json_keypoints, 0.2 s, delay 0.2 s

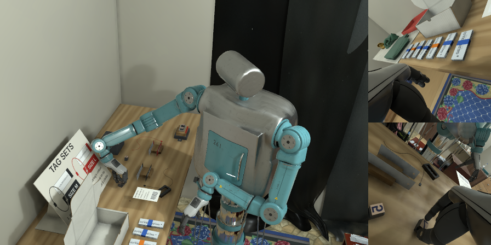R 311 -472 27, 0 0 -100, -28 96 0, 10, tips 15 28 124, 15 64 126, 6 44 74. L 282 -32 39, 0 0 -100, -100 0 0, 96, tips 15 12 123, 21 -106 124, 4 -106 125. Base. Camera 1189 688 1254, -65 -56 -52, -67 74 4
{"right": {"points": [311.3, -472.1, 147.3, 315.3, -486.4, 27.3, 306.8, -457.4, 27.4], "thumb": [15.1, 28.4, 124.5], "index": [15.2, 63.5, 125.8], "middle": [6.5, 43.8, 74.1]}, "left": {"points": [281.6, -32.5, 158.9, 223.6, -32.5, 38.9, 339.6, -32.5, 38.9], "thumb": [15.1, 11.9, 123.1], "index": [21.2, -105.6, 124.3], "middle": [4.1, -106.1, 125.3]}, "base": [0.0, 0.0, 0.000]}

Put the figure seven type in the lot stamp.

{"right": {"points": [311.3, -472.0, 143.0, 314.0, -481.7, 23.0, 308.4, -462.5, 23.0], "thumb": [15.1, 34.0, 124.5], "index": [16.3, 54.8, 125.9], "middle": [6.5, 43.9, 74.3]}, "left": {"points": [281.4, -32.5, 159.2, 223.4, -32.5, 39.2, 339.4, -32.5, 39.2]}, "base": [0.1, 0.0, 0.000]}
